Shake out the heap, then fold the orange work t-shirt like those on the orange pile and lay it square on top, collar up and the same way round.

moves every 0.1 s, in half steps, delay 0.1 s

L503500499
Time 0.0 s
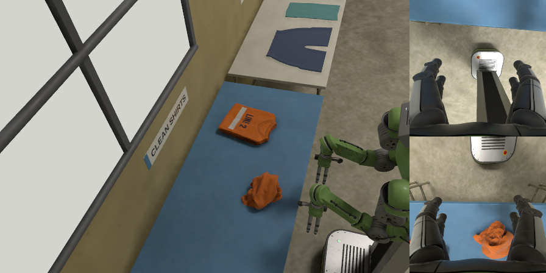C549 R612919530500600500469500405126t518426647i518574647m482574647r482426647e683884517 L587919459500600500531500595126t518574647i518426647m482426647r482574647e649885424

R503500499 B504500500
B514500500
R500500500 L497500501 B527500500
B539500500
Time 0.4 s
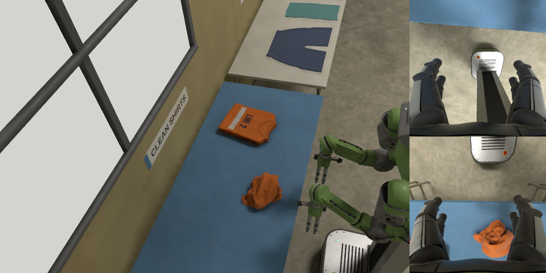C549 R609918531499600500469500405126t518426647i518574647m482574647r482426647e677885519 L583919460499600500531500595126t518574647i518426647m482426647r482574647e644885425

L485504505 B548500500
B552500500
B550500501
B544500501
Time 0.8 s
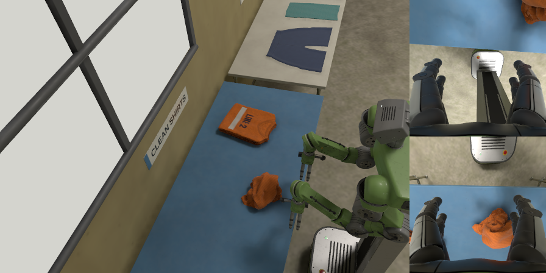C549 R585920539500600500469500405126t518426647i518574647m482574647r482426647e657885525 L560920467500600500531500595126t518574647i518426647m482426647r482574647e624884432

B534500500
B522500500
B509500500
hold
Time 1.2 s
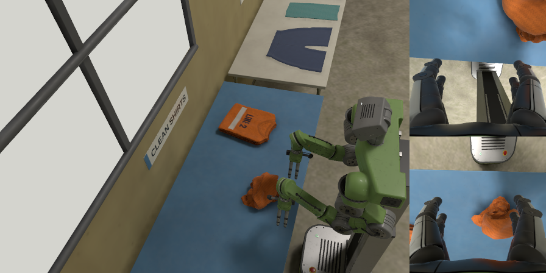C549 R576919542500600500469500405126t518426647i518574647m482574647r482426647e648884529 L550919470500600500531500595126t518574647i518426647m482426647r482574647e614884435

hold
hold
hold
hold
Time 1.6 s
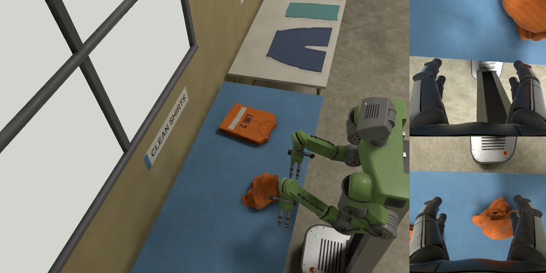C549 R577919541499600500469500405126t518426647i518574647m482574647r482426647e647884529 L552919470500600500531500595126t518574647i518426647m482426647r482574647e614884435

hold
hold
hold
hold
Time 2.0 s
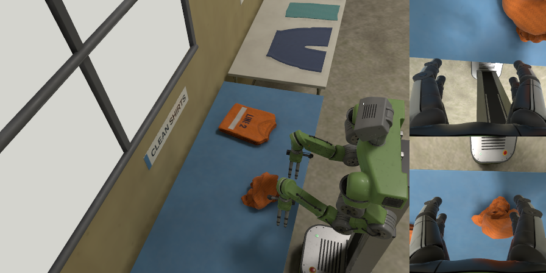C549 R576919542500600500469500405126t518426647i518574647m482574647r482426647e647884529 L551919470500600500531500595126t518574647i518426647m482426647r482574647e614884435

L488502512500484500500t500498501i500504501m500504501r500496501
L471504527500470500500t500492503i500513504m500513504r500487504
L464506535500464500500t500497501i500503501m500503501r500497501
L466506536500464500500t500490503i500515504m500515504r500485504
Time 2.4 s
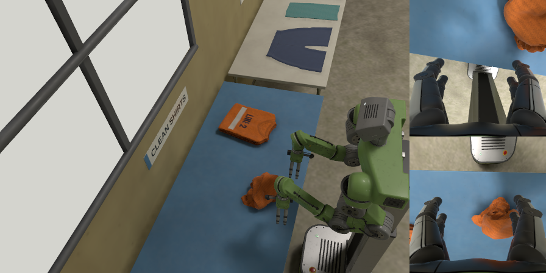C549 R577919542500600500469500405126t518426647i518574647m482574647r482426647e647884529 L546920475500600500513500599119t518569649i518434649m482434649r482566649e608885439

L467506534502464501500t500503498i500496498m500496498r500504498
L467504532501464503500t500500498i500498498m500498498r500502498
L469504533501464503500t500502498i500495497m500495497r500505497
L469506533502464501500t500492501i500510501m500510501r500490501
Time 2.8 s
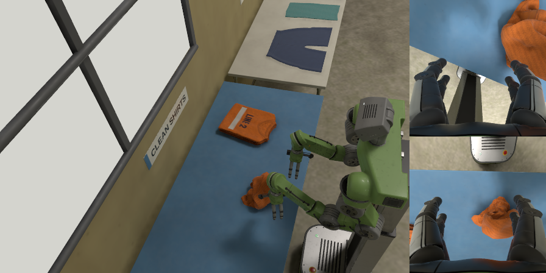C549 R576919542500600500469500405126t518426647i518574647m482574647r482426647e647884529 L539922482500600500486500599119t518568647i518433648m482433648r482567648e599887444

L467506532500464500500t500478503i500532503m500532503r500468503
L467504532500466500500t500497499i500501499m500501499r500499499e466500525
L467504532501466503500t500498499i500500499m500500499r500500499e469496524
L467504532501464503500t500495499i500504499m500504499r500496499
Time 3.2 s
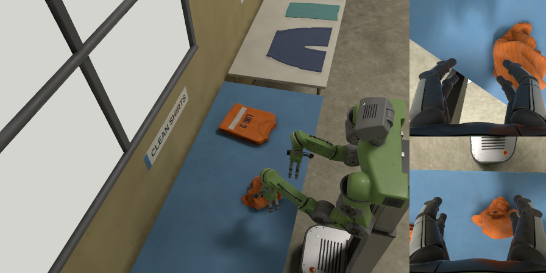C549 R576919542500600500469500405126t518426647i518574647m482574647r482426647e647885529 L531923489500600500461501592098t518559648i518445649m482445649r482555649e591887450

L469504533502464501500t500504499i500493498m500493498r500507498
L469506533502464501500t500497499i500505499m500505499r500495499e468500526
L467506532501464503500t500506499i500491498m500491498r500509498e469492522
L467504532501464503500t500500499i500497498m500497498r500503498
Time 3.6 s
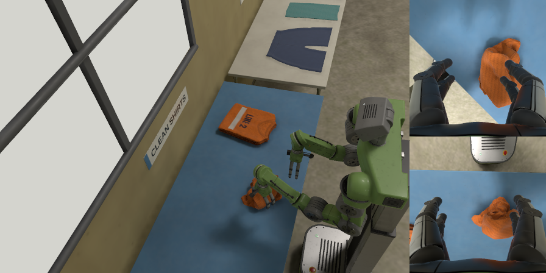C549 R576919542500600500469500405126t518426647i518574647m482574647r482426647e647884529 L524925497500600500437500578094t518556647i518446648m482446648r482554648e584886456

L468504530500464500500
L468508530500464500500t500498499i500500499m500500499r500500499e468494526
L466526529501466503500i500501500m500501500r500499500e471504523
L467542527501468503500t500497500i500503500m500503500r500497500
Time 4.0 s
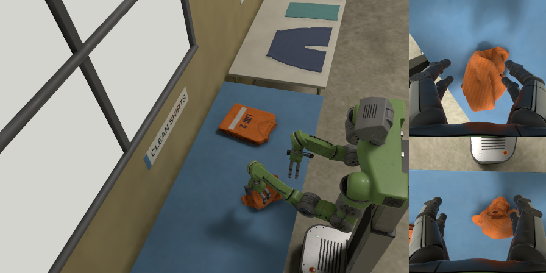C549 R576919542500600500469500405126t518426647i518574647m482574647r482426647e647885529 L516928504500600499419501559097t518557646i518443646m482443646r482557646e577886461

L468550526502468501500t500495501i500507501m500507501r500493501
L467552527502470501500t500499500i500502500m500502500r500498500
L465554527501470503500t500496501i500507501m500507501r500493501
L469548524501472503500t500487500i500520500m500520500r500480500
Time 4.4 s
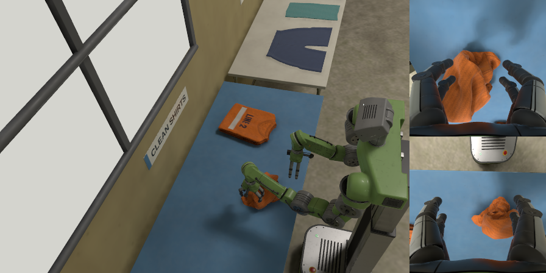C549 R576919542500600500469500405126t518426647i518574647m482574647r482426647e647885529 L508939510501600499408501538090t518553647i518447647m482447647r482553647e570889466

L483530515501482503500t500501500i500502500m500502500r500498500
Lt500503499i500494499m500494499r500505499
hold
L503498497502500501500i500494499m500494499
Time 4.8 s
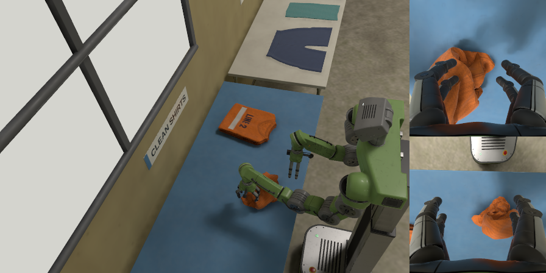C549 R576919542500600500469500405126t518426647i518574647m482574647r482426647e647885529 L506943512500600499405500531087t518552647i518449647m482449647r482550647e569890468

Lr500503500
hold
hold
hold
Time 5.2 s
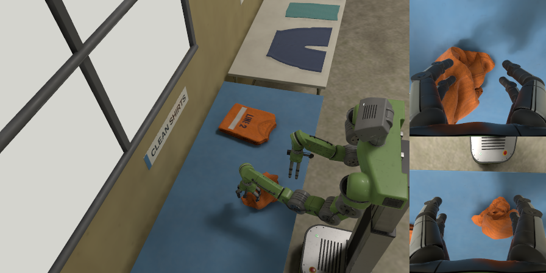C549 R576919542500600500469500405126t518426647i518574647m482574647r482426647e647885529 L506943512500600500405500531089t518552646i518447646m482447646r482553647e569890467

hold
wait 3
L501500498t500498500i500501500m500501500
L500512494t500495500i500505500m500505500r500495500
L499524491t500493500i500508500m500508500r500493500
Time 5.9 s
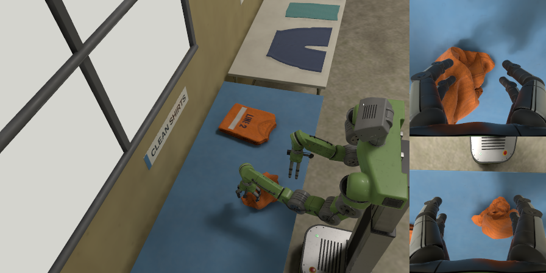C549 R576919542500600500469500405126t518426647i518574647m482574647r482426647e647885529 L506944512500600500405500531088t518552646i518448646m482448646r482553647e569890467

L500530489t500491500i500506500m500506500r500489500
L500528489t500492500i500507500m500507500r500489500
L501530487t500494500i500510500m500510500r500489500
L500530489t500495500i500511500m500511500r500495500
